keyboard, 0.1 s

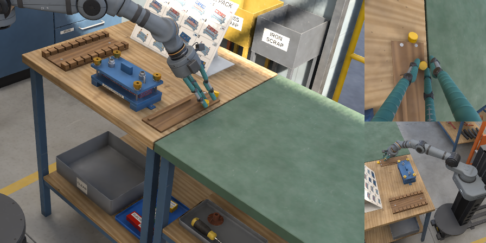R 178 920 1486, 56 83 1, 83 -56 3, 30. Base. Camera 1812, 6 57 82, 100 -10 0

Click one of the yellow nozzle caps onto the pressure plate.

> a1 x10
